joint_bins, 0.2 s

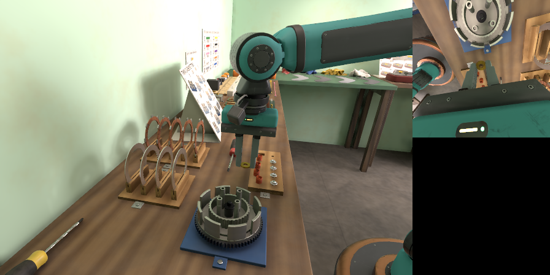R joints -25 2 97 0 81 108, 617 262 110, 0 -1 -100, 99 12 0, 20. Camera 532 744 371, 32 -86 -39, -93 -36 1

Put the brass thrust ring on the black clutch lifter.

116 137 117 128 130 140 1
